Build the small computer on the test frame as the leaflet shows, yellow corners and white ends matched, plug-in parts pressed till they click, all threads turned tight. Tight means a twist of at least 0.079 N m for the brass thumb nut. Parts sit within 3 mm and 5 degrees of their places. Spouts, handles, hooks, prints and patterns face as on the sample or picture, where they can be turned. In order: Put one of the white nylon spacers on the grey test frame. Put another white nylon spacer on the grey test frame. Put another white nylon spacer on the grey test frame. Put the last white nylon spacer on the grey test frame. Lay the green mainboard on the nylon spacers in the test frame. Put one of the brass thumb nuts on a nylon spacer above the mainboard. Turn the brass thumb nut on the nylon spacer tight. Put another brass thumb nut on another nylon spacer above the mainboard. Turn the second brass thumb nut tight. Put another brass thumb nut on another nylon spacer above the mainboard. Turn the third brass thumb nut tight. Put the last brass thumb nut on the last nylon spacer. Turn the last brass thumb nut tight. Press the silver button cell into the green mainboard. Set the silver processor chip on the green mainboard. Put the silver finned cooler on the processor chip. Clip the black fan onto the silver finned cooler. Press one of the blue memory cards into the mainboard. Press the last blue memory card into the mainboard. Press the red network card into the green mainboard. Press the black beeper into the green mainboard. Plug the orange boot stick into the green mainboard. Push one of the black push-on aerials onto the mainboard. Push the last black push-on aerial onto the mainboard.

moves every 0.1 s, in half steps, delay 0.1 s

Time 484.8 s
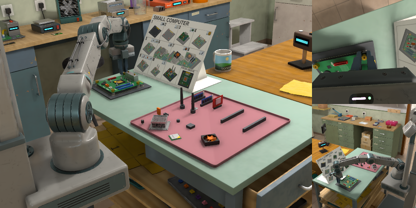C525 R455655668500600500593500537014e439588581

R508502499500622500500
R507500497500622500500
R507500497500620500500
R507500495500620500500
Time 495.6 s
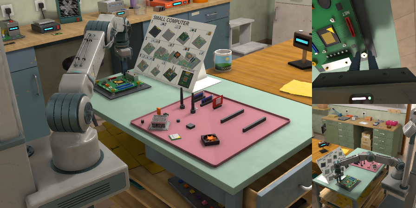C525 R456655666500600500452500588019e445586579

R500498500502400499500
R500498500500424500500e502500499
R500500500500458500500
R500500500500484500500
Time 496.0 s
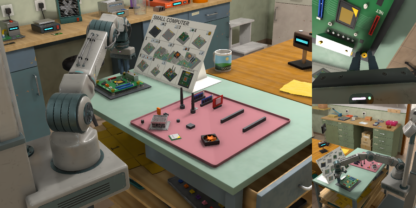C525 R456655666501600500409500541019e448585579

hold
hold
R499500498500526500481
R499500498500556500500
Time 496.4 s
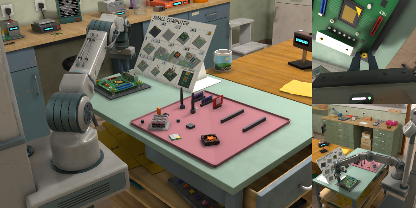C525 R456655666501600500408500540017e447585579

R500500500500588500500
R500500500500608500500
R500500500500618500500
R500500500500620500500
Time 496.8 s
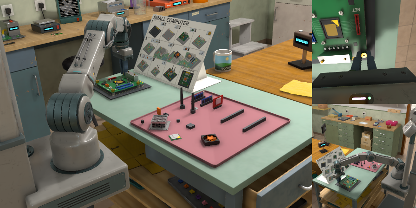C525 R456655666500600500451500587014e446585579

R500500500500622500500
R500500500500622500500
R500500500500620500500
R500500500500620500500
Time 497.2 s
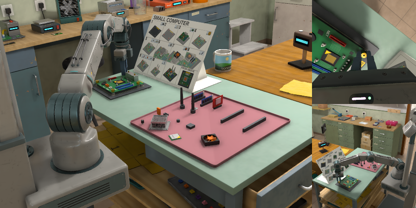C525 R456655666500600500534500594014e443585580

R500500500500620500500
R500500500500622500500e480502503
R500500500500622500500
R500500500500620500500
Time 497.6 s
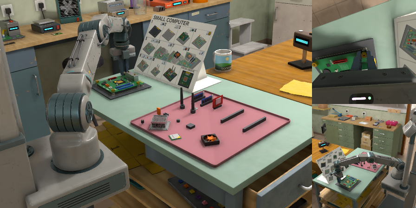C525 R456655666500600500593500536014e440585580

R500500500500620500500
R500500500500620500500
R500500500500622500500
R500500500500622500500
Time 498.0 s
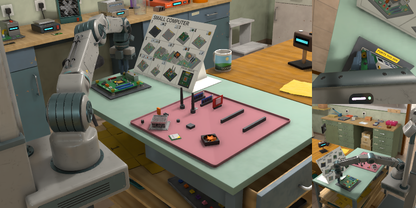C525 R456655666500600500589500454014e437586581

R500500500500620500500
R500500500500620500500
R500500500500620500500
R500500500500620500500e482510505
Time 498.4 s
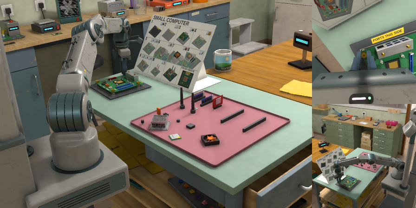C525 R456655666500600500523500403014e435586581

R500500500500622500500
R500500500500622500500
R500500500500620500500
R500500500500620500500
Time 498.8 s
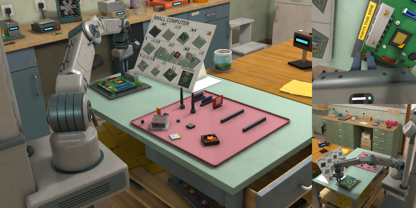C525 R456655666500600501442501419014e431588582

R500500500500620500500
R500500500500618500500
R500500500500600500500
R500500500500572500510
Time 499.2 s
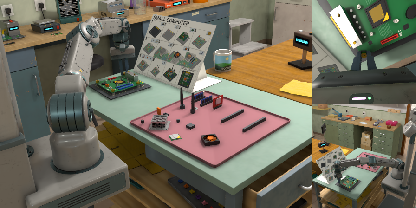C525 R456655666501600500401501488014e429589582

R500500500500516500505
R499500498500462500500
R501498497500418500500
R502498499500392500500e506498500
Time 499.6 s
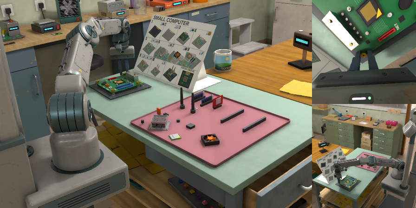C525 R456655666501600500401501489019e429590582

R502500499500382500500
R500502500500380500500
R500498500500380500500
R502498499500378500500
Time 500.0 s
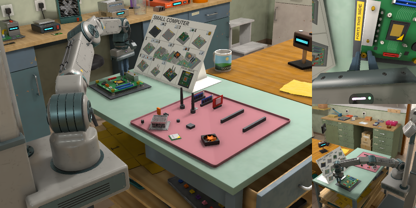C525 R456655666500600501441501420019e431588582

R500498500500378500500
R500500500500380500500
R500500500500380500500
R500500500500380500500
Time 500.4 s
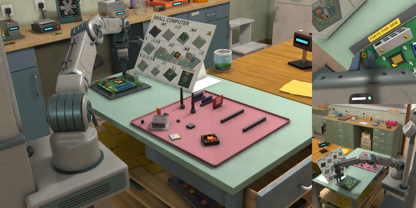C525 R456655666500600501522500402019e434587581

R499498498500380500500
R500500500500380500500e506498500
R500500500500378500500
R500500500499378498500
